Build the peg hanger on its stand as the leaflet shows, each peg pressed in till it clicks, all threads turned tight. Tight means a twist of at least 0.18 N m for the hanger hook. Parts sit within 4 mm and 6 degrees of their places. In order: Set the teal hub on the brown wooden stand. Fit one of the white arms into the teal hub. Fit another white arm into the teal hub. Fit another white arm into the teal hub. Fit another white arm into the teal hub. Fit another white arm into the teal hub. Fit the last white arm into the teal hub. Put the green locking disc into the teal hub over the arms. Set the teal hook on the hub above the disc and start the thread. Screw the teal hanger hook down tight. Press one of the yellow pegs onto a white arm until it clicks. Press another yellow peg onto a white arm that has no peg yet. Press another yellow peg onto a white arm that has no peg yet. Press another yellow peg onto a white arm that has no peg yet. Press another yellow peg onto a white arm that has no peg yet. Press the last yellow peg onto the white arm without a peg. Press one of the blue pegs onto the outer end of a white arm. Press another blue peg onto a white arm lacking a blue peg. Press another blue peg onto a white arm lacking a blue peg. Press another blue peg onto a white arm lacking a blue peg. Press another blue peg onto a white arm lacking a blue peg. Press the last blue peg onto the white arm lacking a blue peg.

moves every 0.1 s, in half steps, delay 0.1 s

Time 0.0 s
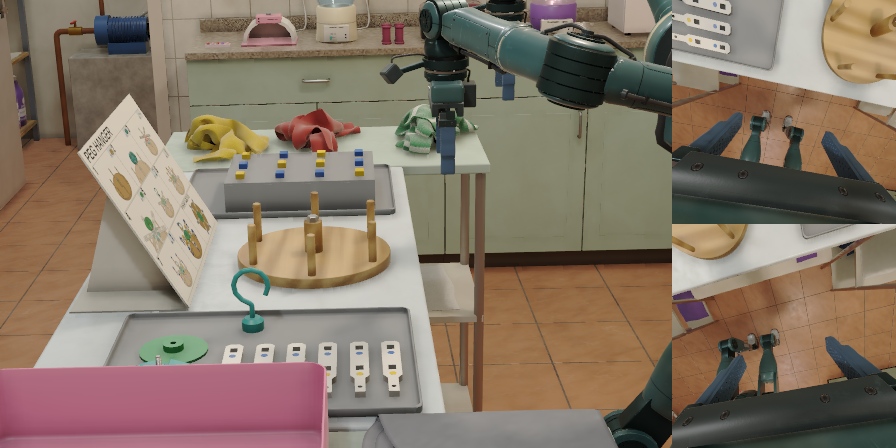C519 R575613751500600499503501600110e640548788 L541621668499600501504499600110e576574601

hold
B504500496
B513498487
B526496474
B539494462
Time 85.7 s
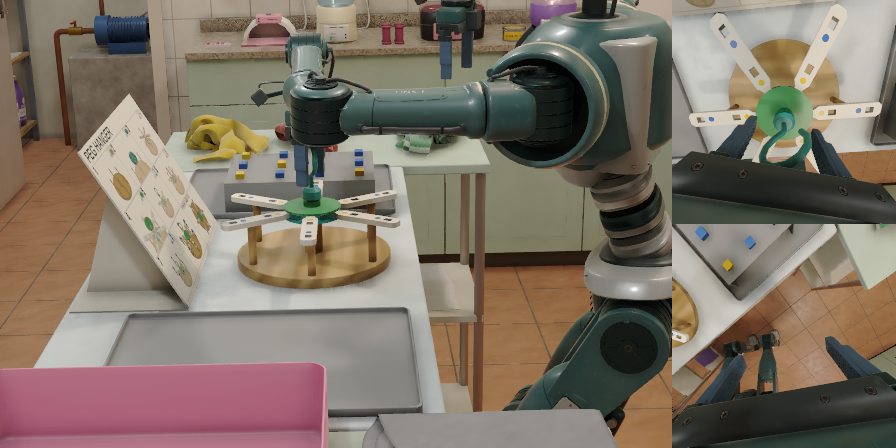C519 R559613799499600499543501590110e634549808 L488641718499600501512499599073e495595643

L500500500502390499500
L500502500500390500500
L500500500499390498500e501494497
L500500500502390499500
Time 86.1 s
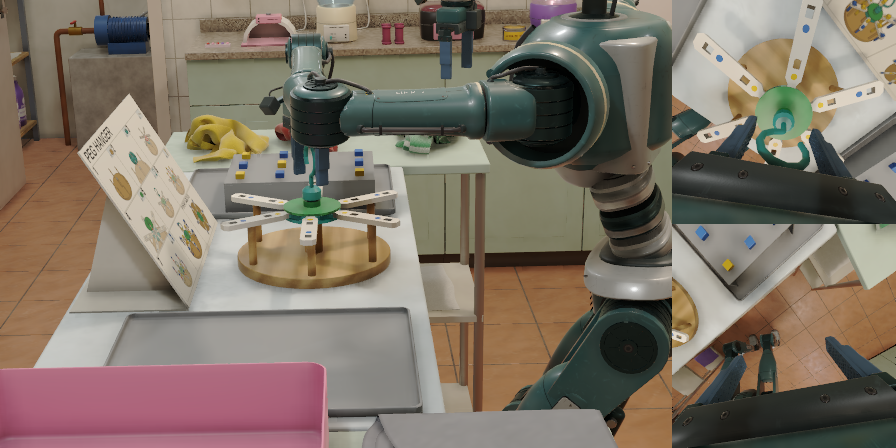C519 R559613799499600499543501590110e634549808 L488641718500600501435499576073e495595643

L500500500500390500500
L502502499500390500500
L500500500500390500500
L500500500500392500500
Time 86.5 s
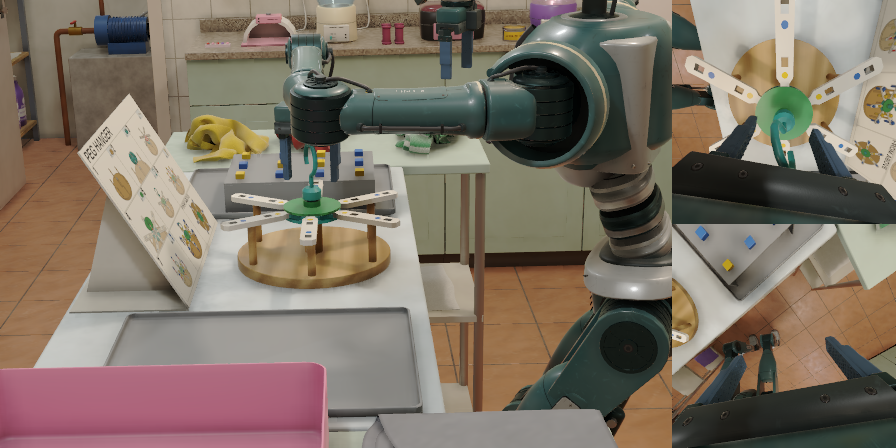C519 R559613799499600499543501590110e634549808 L488641718499600501400499505073e495595643

L500500500500390500500
L500500500500390500500
L500500500502390499500
L500500500502390499500
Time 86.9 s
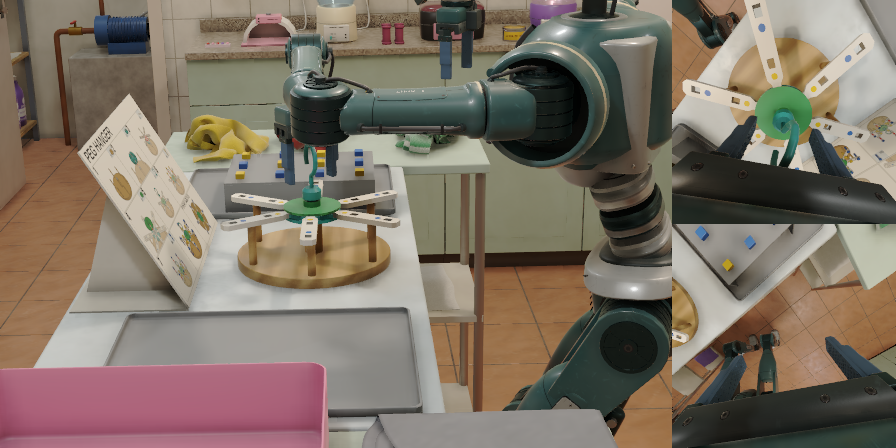C519 R559613799499600499543501590110e634549808 L488641718500600501428501431073e495595643

L500500500500390500500e501492497
L500500500500390500500
L500498500500390500500
L500498500499390498500
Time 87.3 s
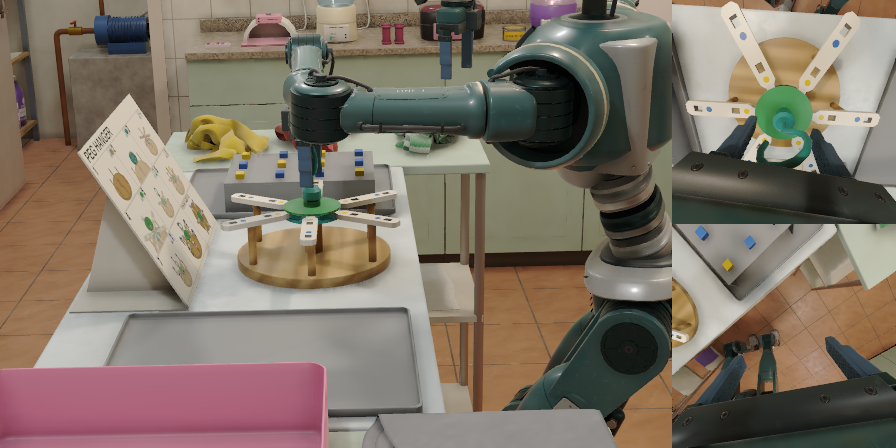C519 R559613799499600499543501590110e634549808 L488641718499600502502502400073e495594642

L500500500499390498500
L500500500500392500500
L500500500500392500500
L500500500500394500500
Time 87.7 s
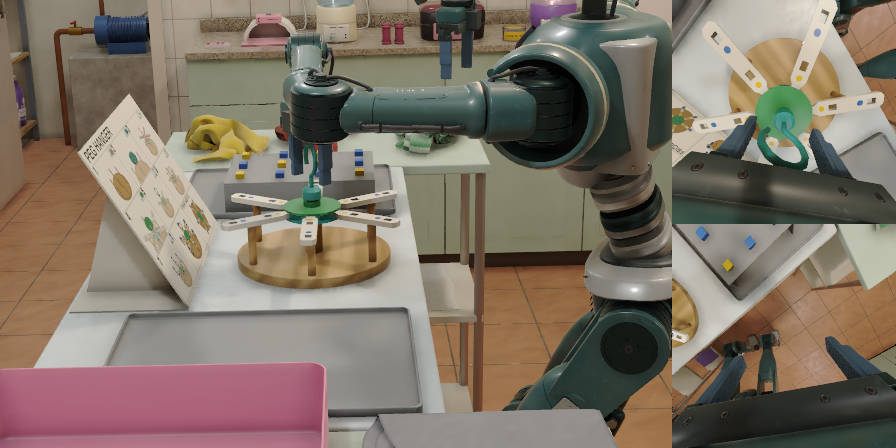C519 R559613799499600499543501590110e634549808 L488641718500600501574501432073e495594643

L500500500500416500500
L500500500500442500460
L500500500500470500460
L500500500500490500460
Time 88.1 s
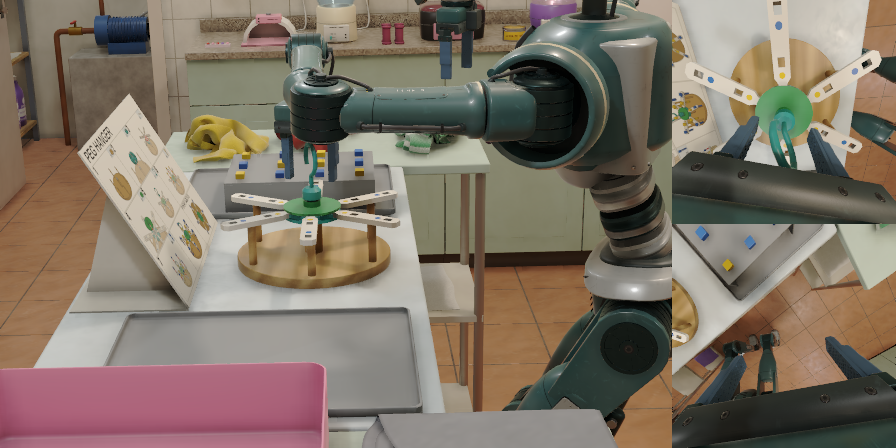C519 R559613799499600499543501590110e634549808 L488641718499600501596501472059e495594643

L500500500500498500460
L500500500500500500460
L500500500500502500460
hold
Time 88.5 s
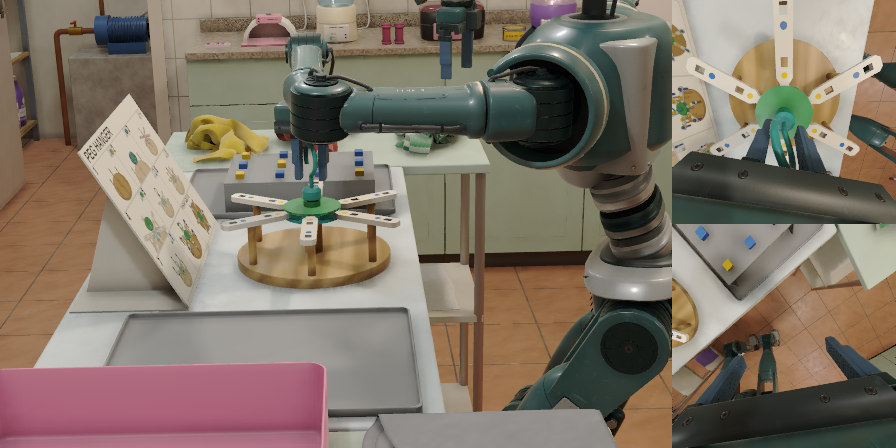C519 R559613799499600499543501590110e634549808 L488641718499600501596501473023e495594643

hold
hold
hold
L500500500500502500500
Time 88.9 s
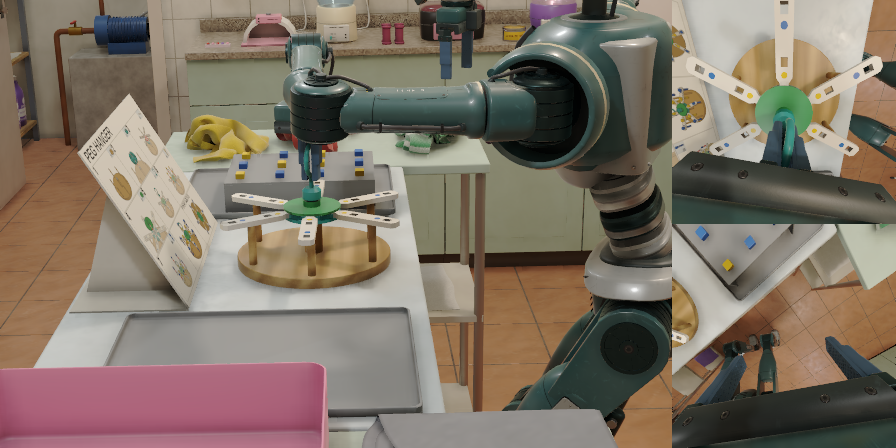C519 R559613799499600499543501590110e634549808 L488641718499600501596501473007e495594643

L500500500500520500500
L500500500500542500500
L500500500500572500500
L500500500500596500500
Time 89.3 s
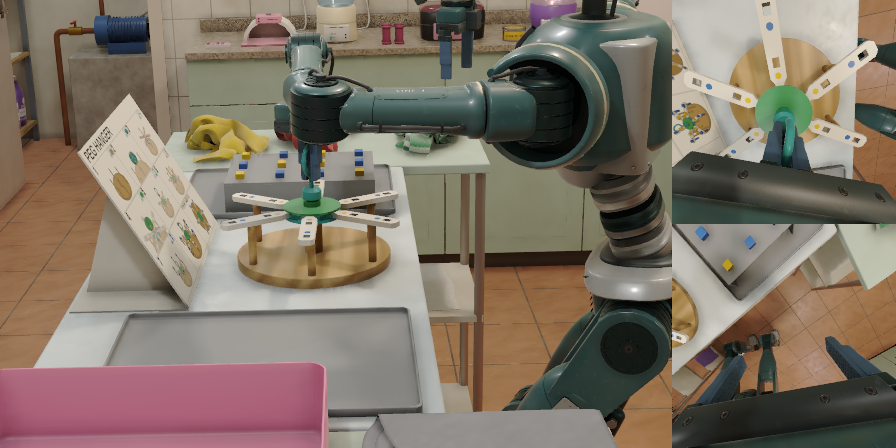C519 R559613799499600499543501590110e634549808 L488641718500600501583501445007e495594643

L500500500500608500500
L500500500500610500500
L500502500500610500500
L500502500500610500500e500496500
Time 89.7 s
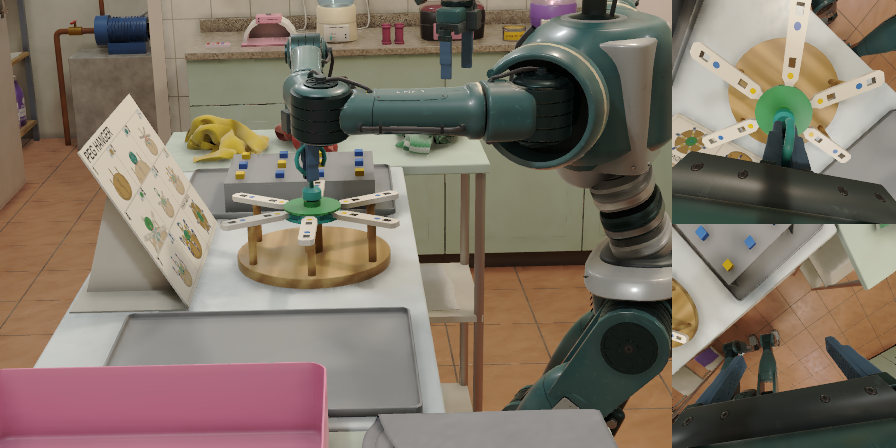C519 R559613799499600499543501590110e634549808 L488641718500600501518501402007e495595643

L500502500500610500500
L500502500500610500500
L499502498500610500500
L499502498500610500500
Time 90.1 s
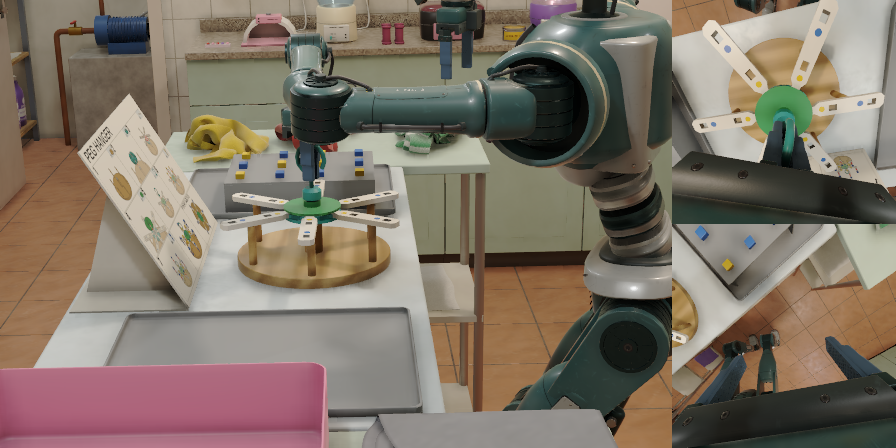C519 R559613799499600499543501590110e633549808 L488641718500600501441501420007e495594643

L499502498501610502500
L500502500501610502500
L500502500500610500500
L500502500500610500500
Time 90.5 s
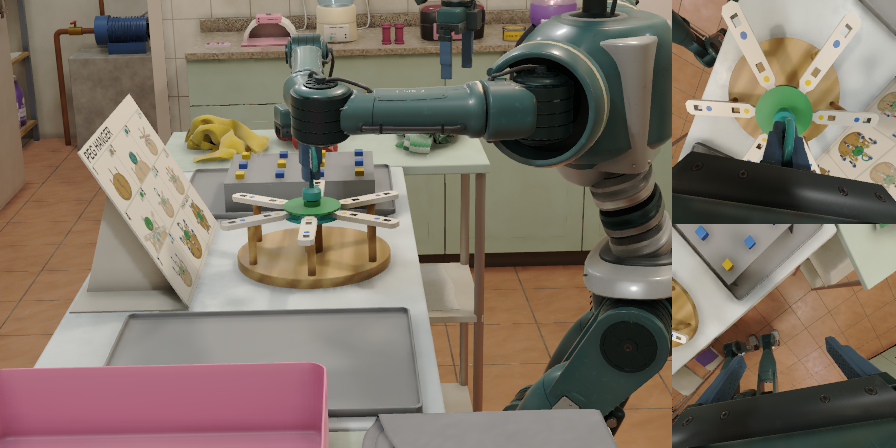C519 R559613799499600499543501590110e633549808 L488641718500600501401500488007e495595643

L499502498500610500500
L499502498500610500500
L499502498500610500500
L500502500498610501500
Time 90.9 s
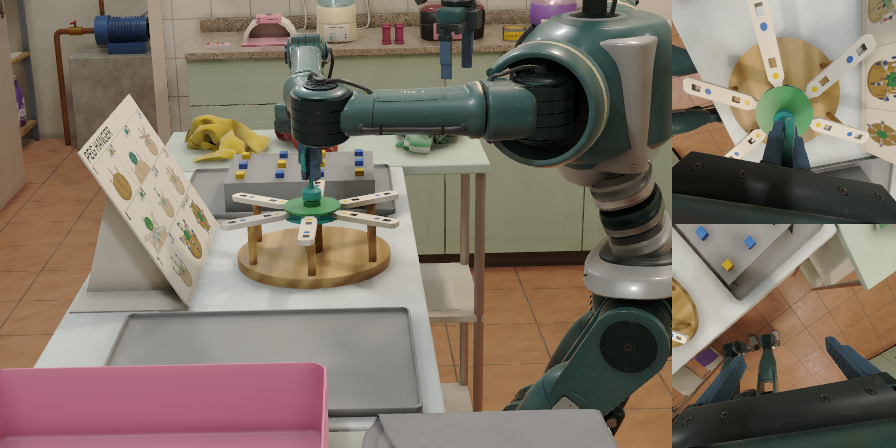C519 R559613799499600499543501590110e633549808 L488641718500600502424499564007e495595643

L500502500499610503500
L499502498500610500500
L497502499500612500500
L498502501500610500500e498496501
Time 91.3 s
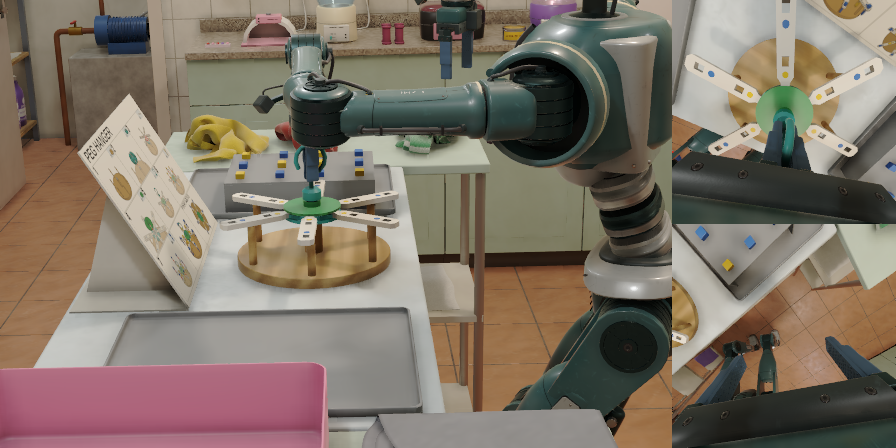C519 R559613799499600499543501590110e633549808 L488641718500600501495499600007e495596643

L500502500501610502500
L500502500501610502500
L498502501500610500500
L498502501498604501500
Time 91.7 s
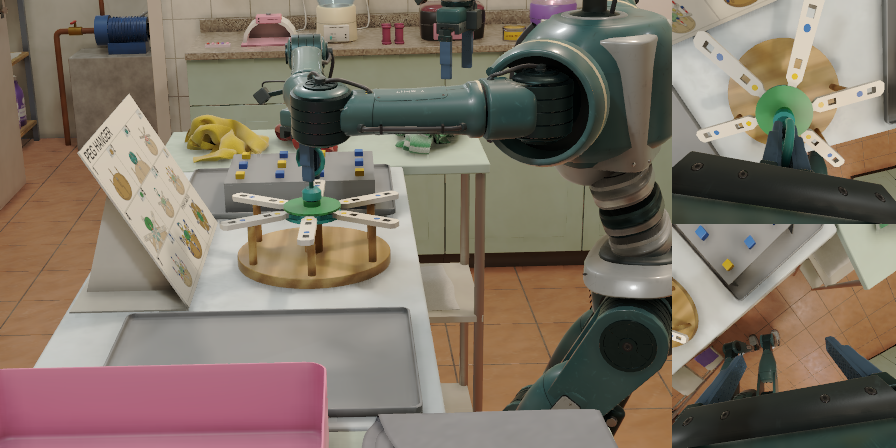C519 R559613799499600499543501590110e633549808 L488641718500600501570499572007e495595643

L500502500501584502500
L500502500501560502500
L498502501500530500500
L498502501500510500500
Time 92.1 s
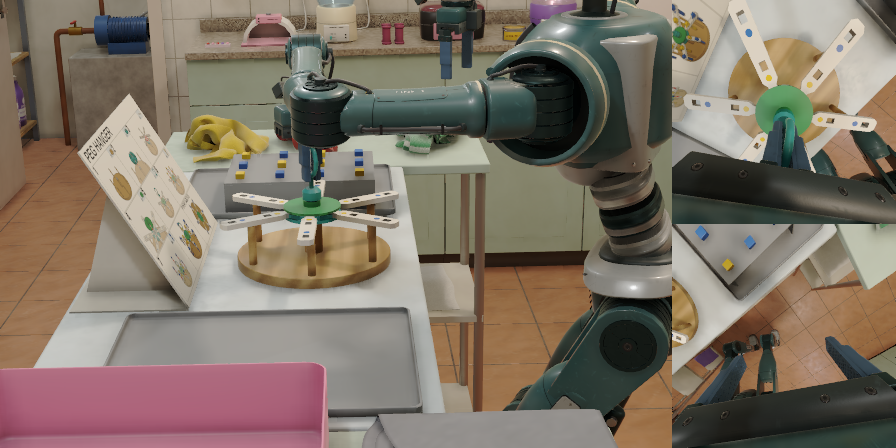C519 R559613799499600499543501590110e633549808 L488641718500600501594500534007e495595643

hold
hold
L500502500500498500513
hold
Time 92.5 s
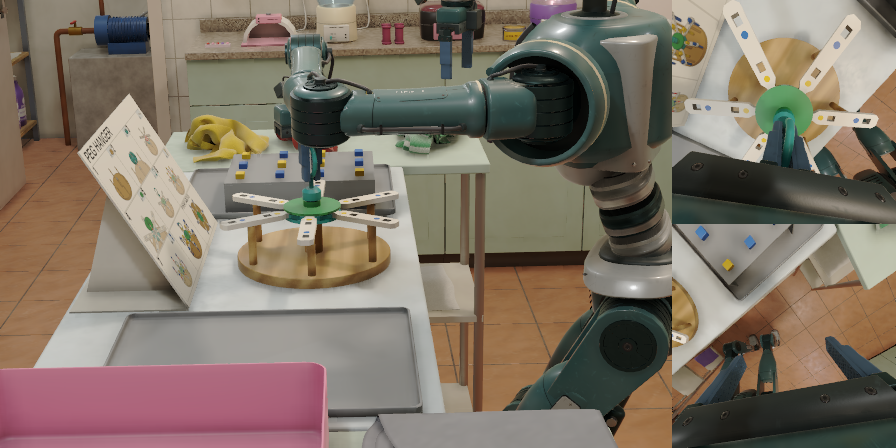C519 R559613799499600499543501590110e633549808 L488641718500600501595500533008e495595643

hold
hold
L500498500500496500540
L498498501500480500540
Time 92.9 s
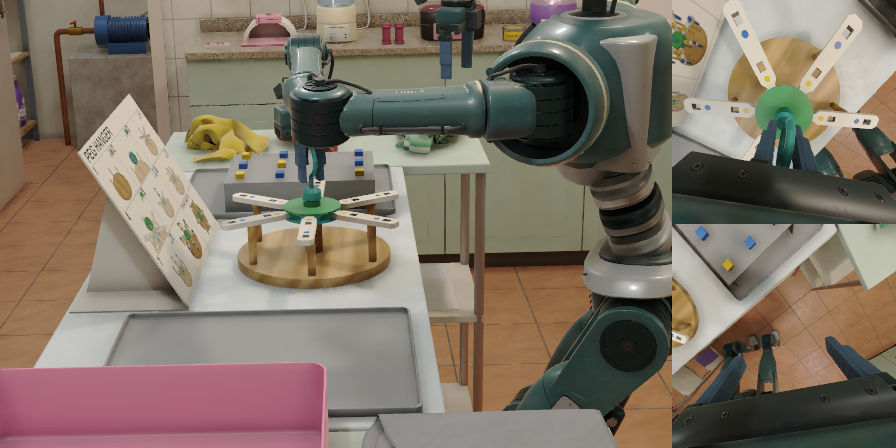C519 R559613799499600499543501590110e633549808 L488642718500600501594500534029e495596643

L498500501500458500540
L500500500500428500535
L500500500500404500500
L500500500500394500500
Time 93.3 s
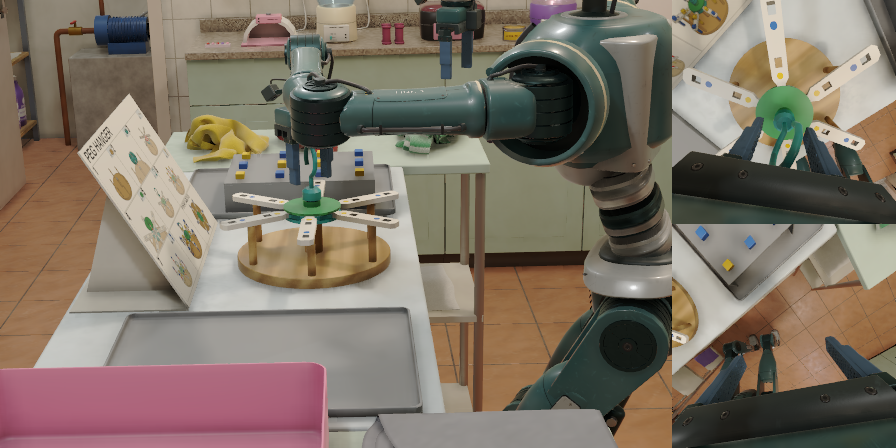C519 R559613799499600499543501590110e633549808 L488641718500600501567499575065e495596643

L500500500500392500500e499494498
L500500500500390500500
L500500500500390500500
L500500500500390500500
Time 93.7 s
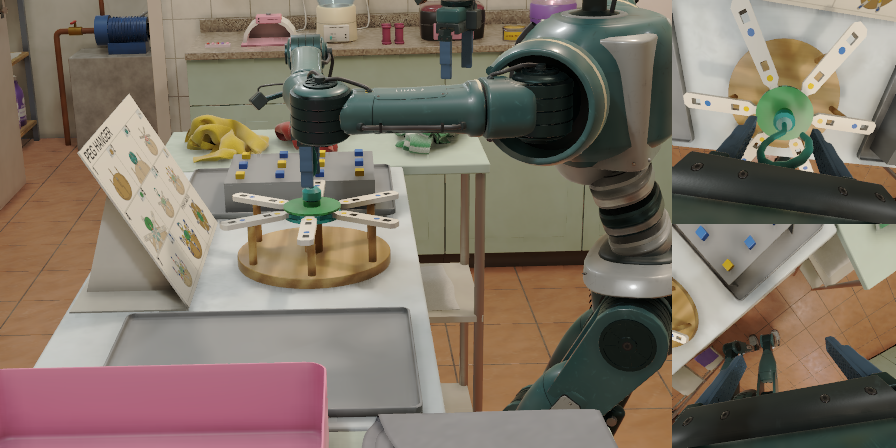C519 R559613799499600499543501590110e633548808 L488642718500600501492499600073e495595643

L500500500500390500500
L500500500502390499500
L500500500502390499500
L500500500500390500500
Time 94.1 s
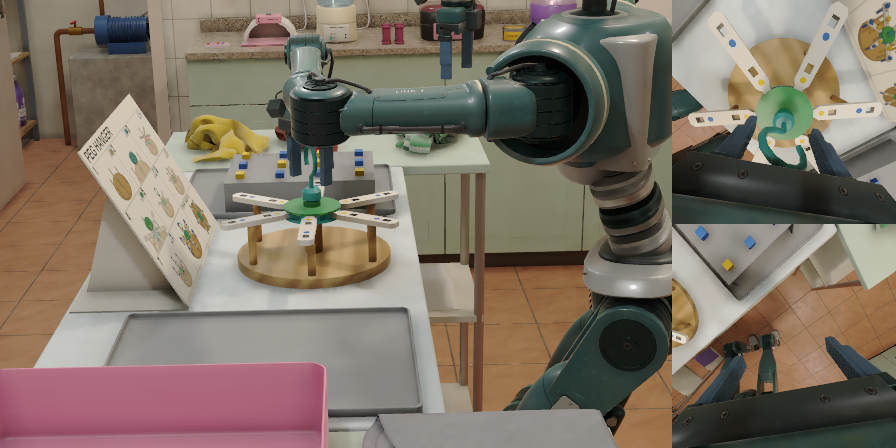C519 R559613799499600499543501590110e633548808 L488641718500600502421499562073e495596642

Re499500498 L500500500500390500500e500494500
L500500500500390500500
L500500500500390500500
L500500500500390500500
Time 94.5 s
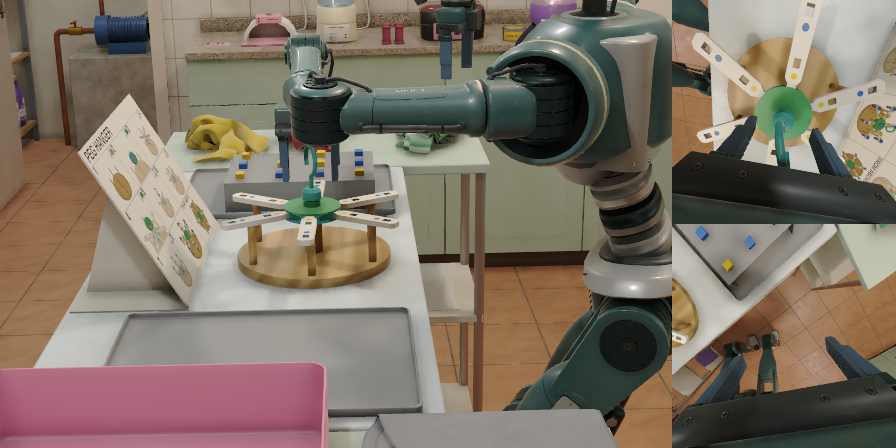C519 R559613799499600499543501590110e633548808 L488641718500600501401500485073e495595643

L500500500500390500500
L500500500500390500500
L500500500500390500500
L500500500500390500500
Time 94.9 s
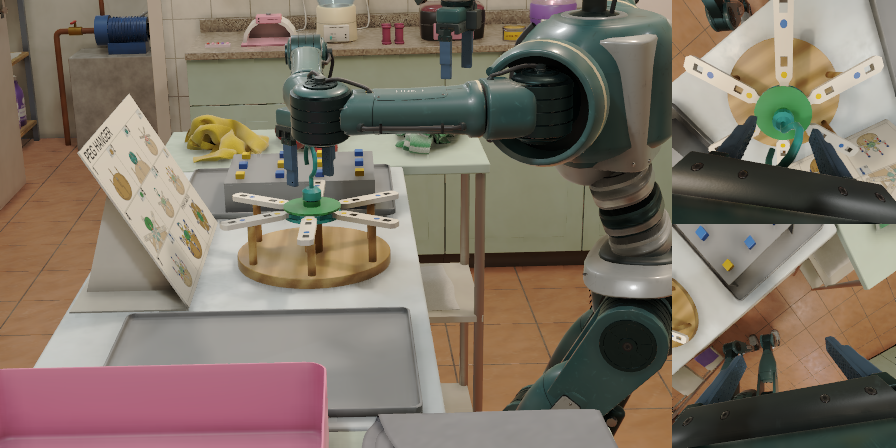C519 R559613799499600499543501590110e633548808 L488642718499600501444501417073e495595643

L500500500500390500500e502492499
L500500500502390499500
L500498500502390499500
L502500499499390498500
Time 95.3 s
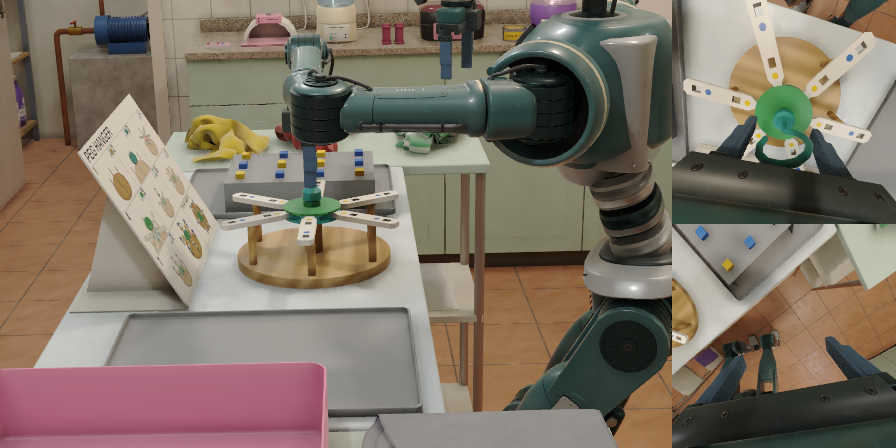C519 R559613799499600499543501590110e633549808 L488641718499600502522502402073e495594642

L502502499499392498500
L500502500500390500500
L500500500500394500500
L500500500500416500500
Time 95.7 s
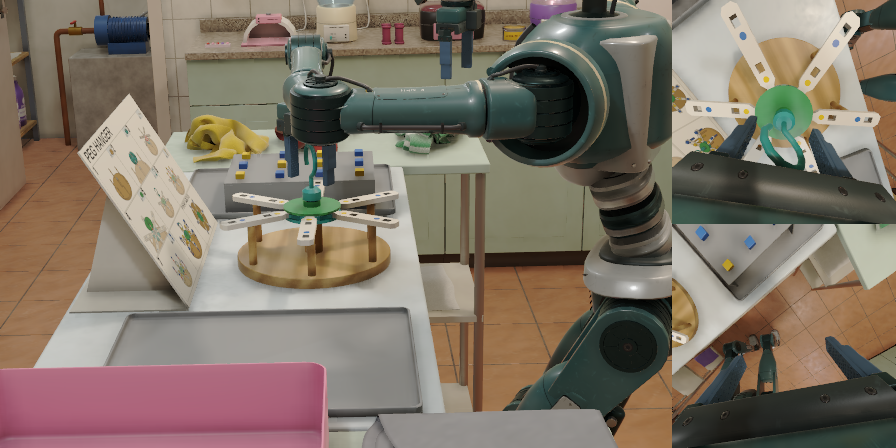C519 R559613799499600499543501590110e633548808 L488641718499600501585501448073e495595642

L500500500500442500460
L500500500500470500460
L500500500500490500460
L500500500500500500460
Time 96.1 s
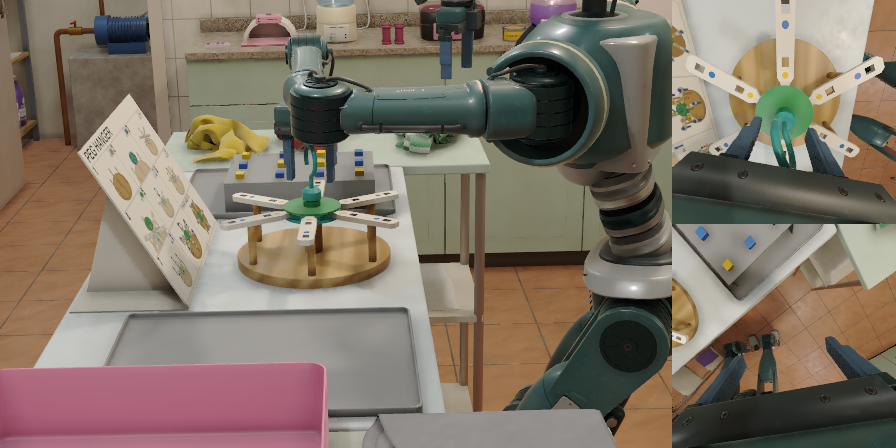C519 R559613799499600499543501590110e633548808 L488641718499600501596501473052e495595642

L500500500500502500460
L500500500500500500460
L500500500500500500466
hold
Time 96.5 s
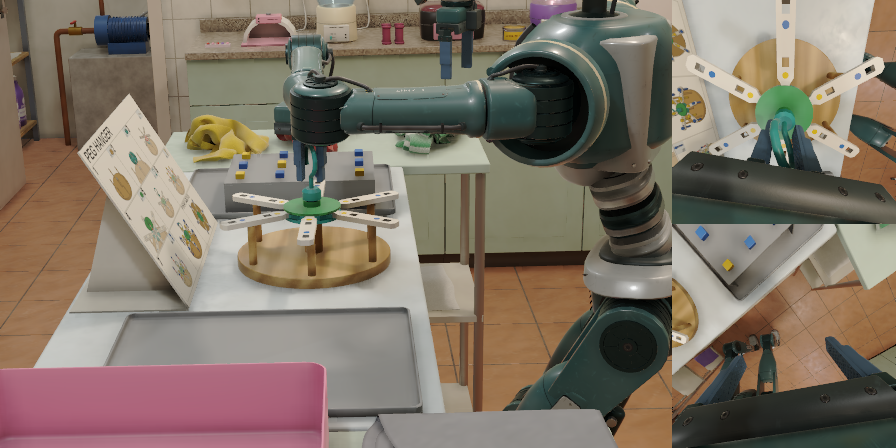C519 R559613799499600499543501590110e633548808 L488641718499600501596501473016e495595642

hold
hold
L500500500500504500500
L500500500500520500500
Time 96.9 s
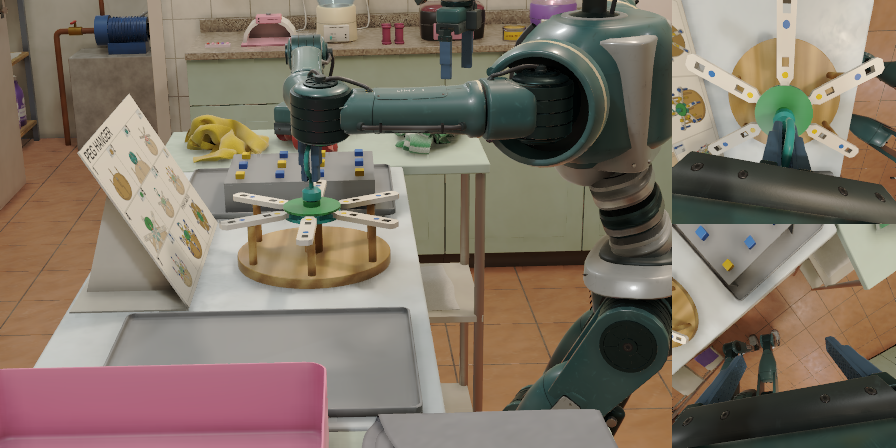C519 R559613799499600499543501590110e633548808 L488641718500600501596501472007e495595642

L500500500500542500500
L500500500500572500500
L500500500500596500500
L500500500500606500500
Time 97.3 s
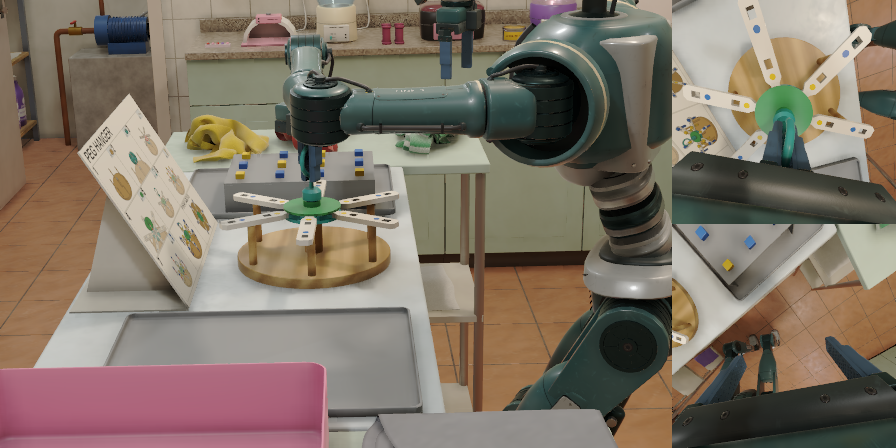C519 R559613799499600499543501590110e633549808 L488642718500600501571501430007e495595643

L500500500500608500500
L500500500500610500500
L500500500500610500500
L500500500500610500500
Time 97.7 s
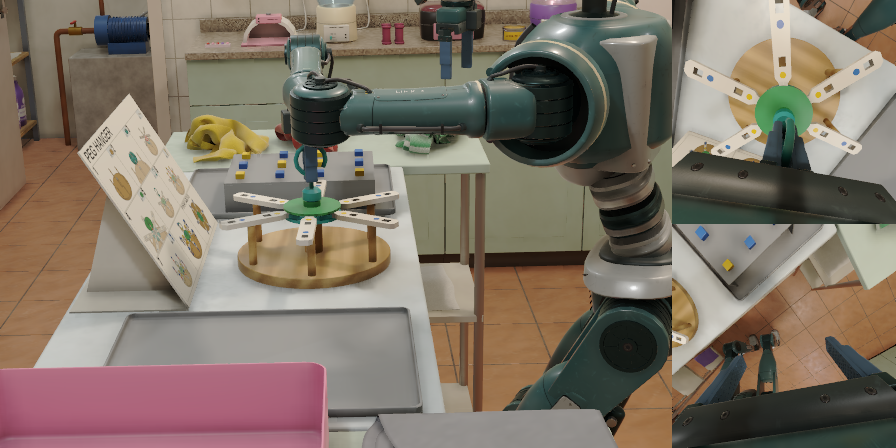C519 R559613799499600499543501590110e633549808 L488642718500600501498501400007e495595643

Re499500498 L502500499500610500500e499494498
L502500499500610500500
L502500499500610500500
L500500500500610500500
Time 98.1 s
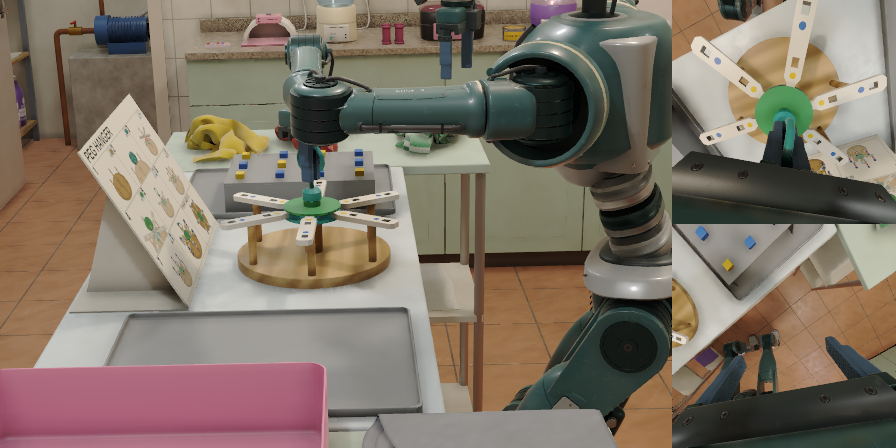C519 R559613799499600499543501590110e633549808 L488642718500600501426501433007e495595643

L499500498500610500500
L499500498500610500500
L499500498498610501500
L499500498498610501500
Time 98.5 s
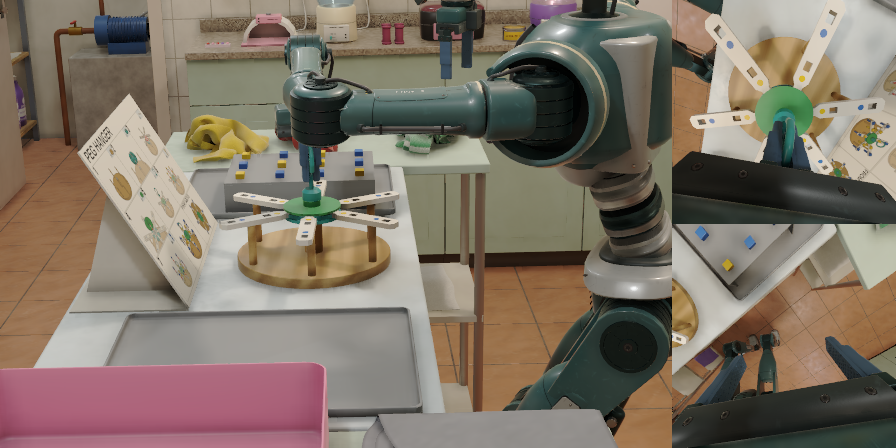C519 R559613799499600499543501590110e633548808 L488642718500600502400500509007e495595643

L499500498498610501500
L499500498500610500500
L499500498501610502500
L499500498499610503500
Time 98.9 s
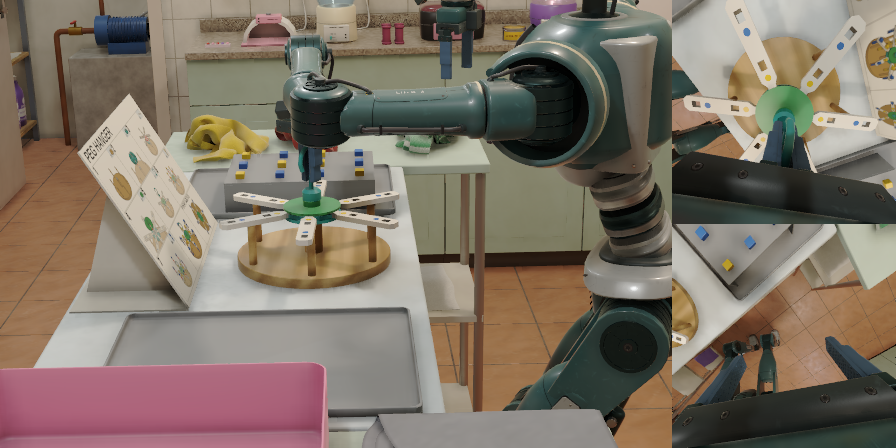C519 R559613799499600499543501590110e633548808 L488642718500600502438499578007e495596642

L497500499498610501500
L497500499498608501500
L497500499499610503500
L497500499501610502500
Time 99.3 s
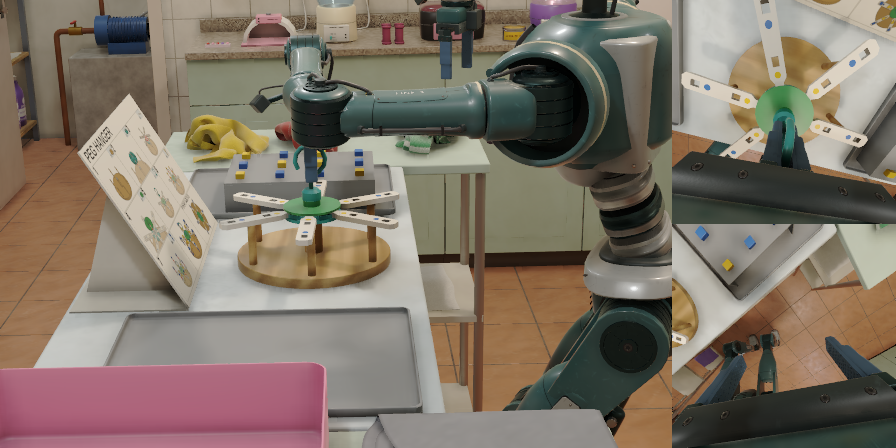C519 R559613799499600499543501590110e633549808 L488642718500600501515499599007e495596643

L497500499501610502500e498494501
L498500501499610503500
L498500501499606503500
L498500501501584502500
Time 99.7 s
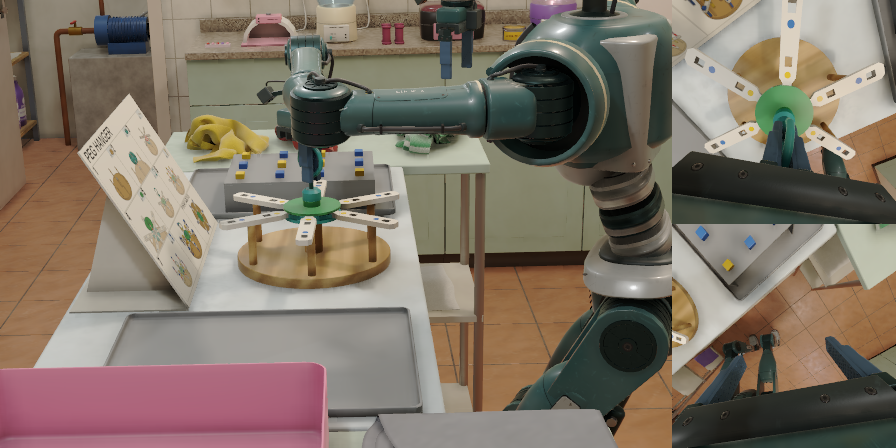C519 R559613799499600499543501590110e633548808 L488642718500600501581500558007e495595643

L498500501501558502500
L498500501501530502500
hold
hold
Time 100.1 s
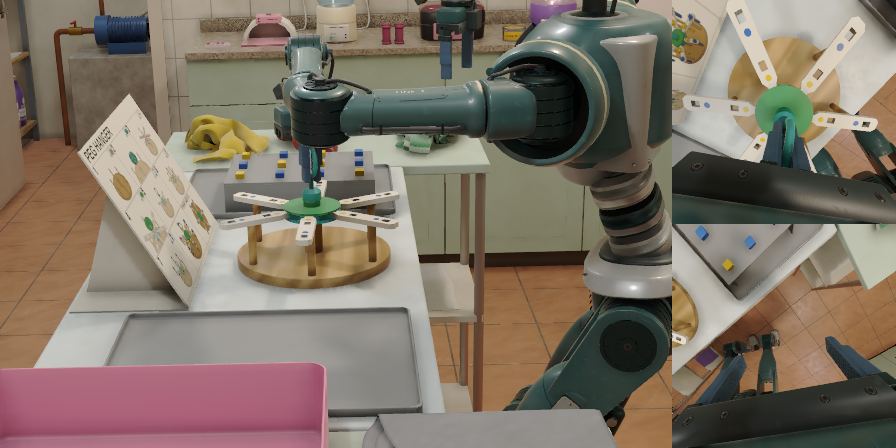C519 R559613799499600499543501590110e633548808 L488642718500600501594500534007e495595643

L498500501500500500513
hold
hold
hold
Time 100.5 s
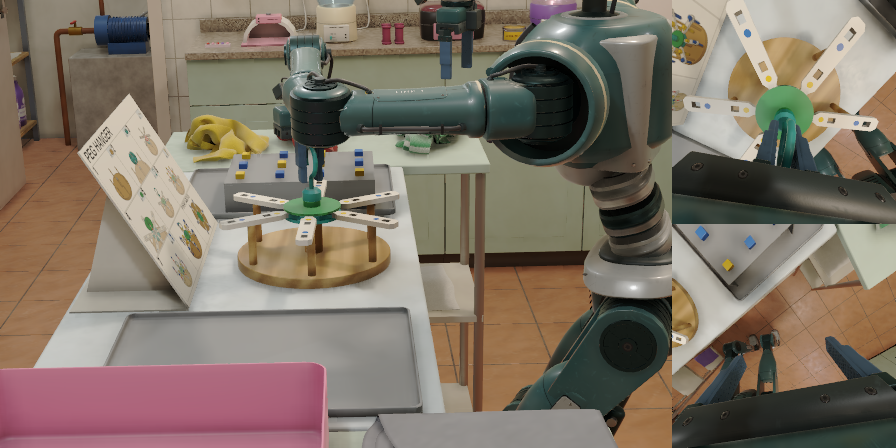C519 R559613799499600499543501590110e633548808 L488642718500600501594500534020e495595643

L502500499501496502540
L500500500500480500540
L500500500500458500540
L500500500500428500535
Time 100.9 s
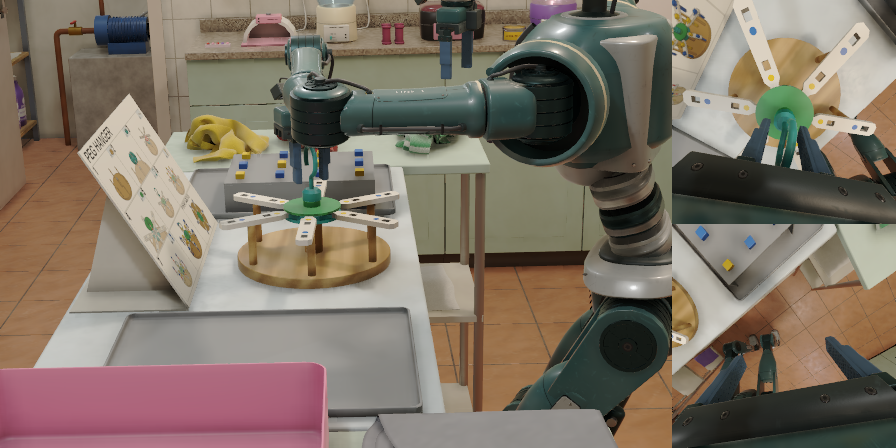C519 R559613799499600499543501590110e633548808 L488642718500600501588500548047e495595643

L500500500500404500500
L500500500500392500500
L500500500500390500500
L500500500502392499500e499496498
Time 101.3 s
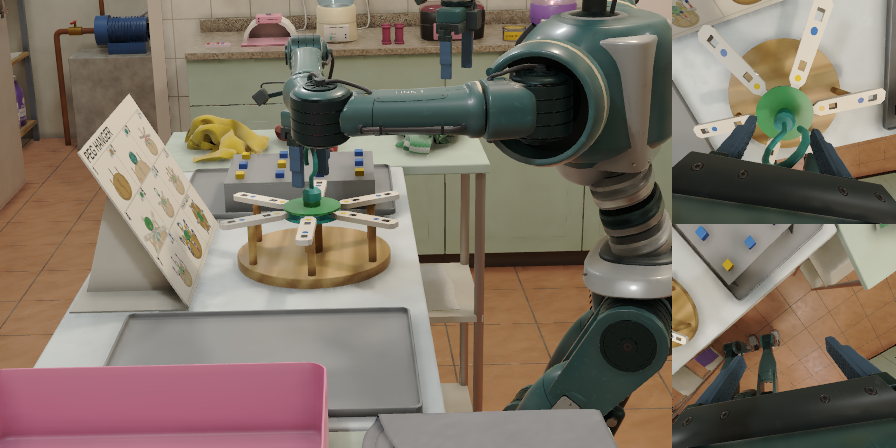C519 R559613799499600499543501590110e633548808 L488642718499600501530499595073e495596643

L500500500502390499500
L500500500500390500500
L500500500500390500500
L500500500500390500500
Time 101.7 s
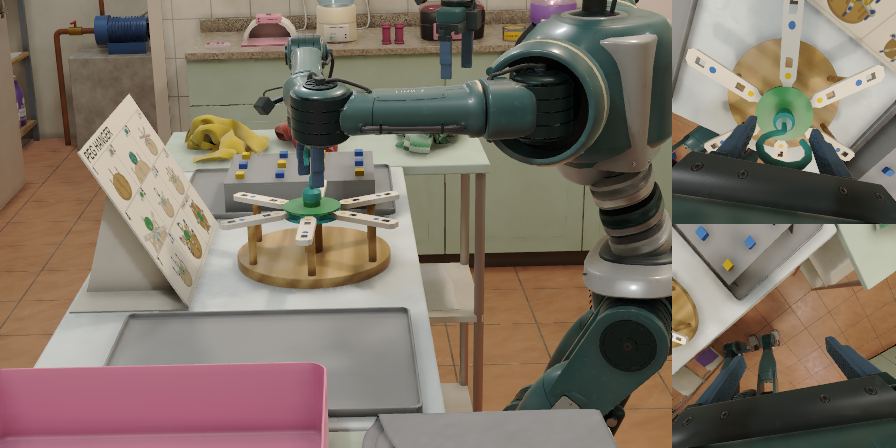C519 R559613799499600499543501590110e633548808 L488642718499600501451499587073e495595643

L500500500500390500500
L500500500502390499500
Re499500498 L500500500502390499500e499494498
L500500500500390500500
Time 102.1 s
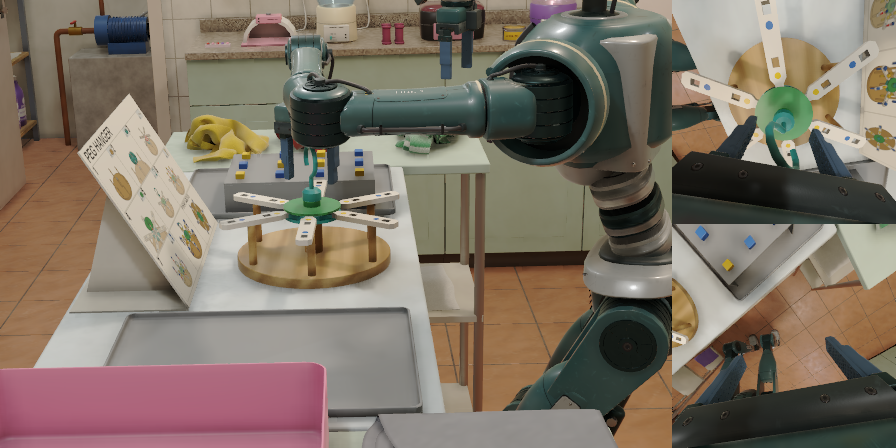C519 R559613799499600499543501590110e633548808 L488642718500600502403499524073e495595642

L500500500500390500500
L500500500500390500500
L500500500499392498500
L500500500500392500500
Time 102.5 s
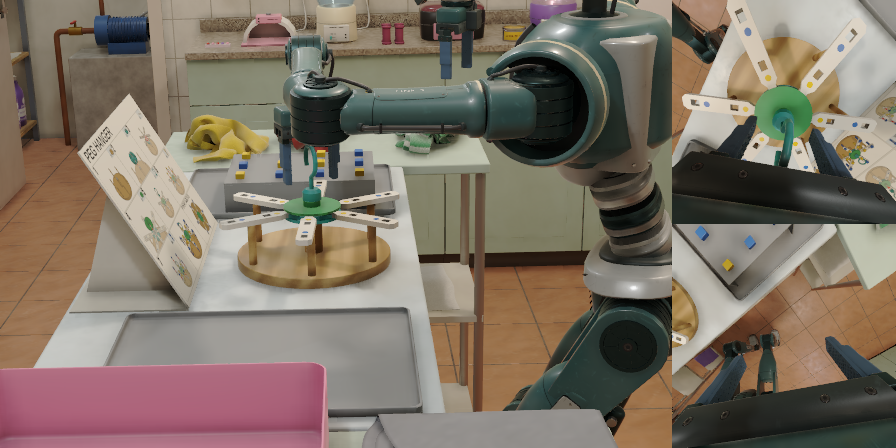C519 R559613799499600499543501590110e633548808 L488642718500600501416500446073e495595643

L500500500500390500500
L500500500502388499500
L500500500502390499500
L500500500500392500500
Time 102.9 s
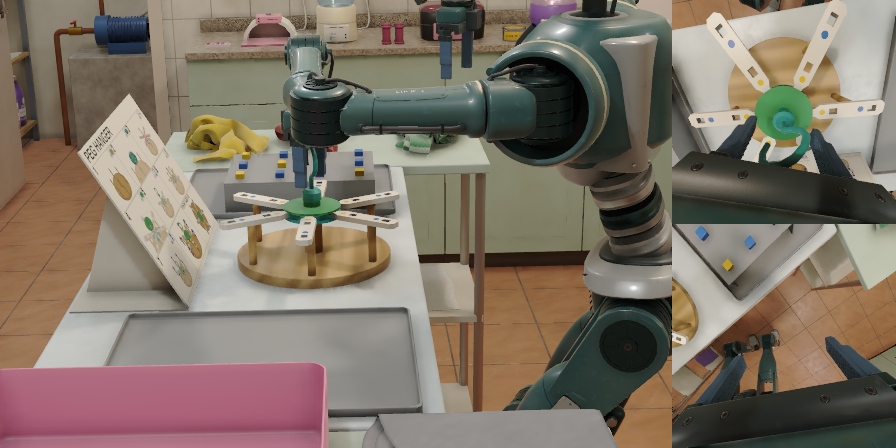C519 R559613799499600499543501590110e633548808 L488642718500600502482502402073e495595642

L500500500500390500500e501494502
L500500500500390500500
L500500500499390498500
L500500500499390498500
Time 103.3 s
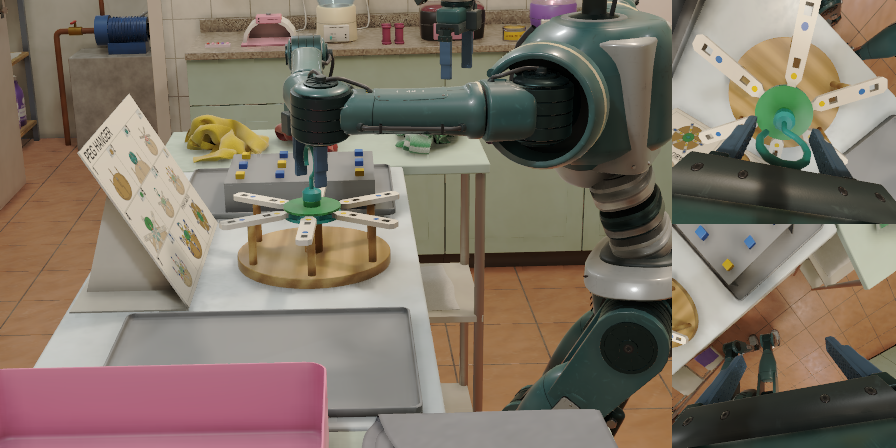C519 R559613799499600499543501590110e633549808 L488642718500600501559501419073e495595643

L500500500500394500500
L500500500500416500500
L500500500500442500460
L500502500500470500460
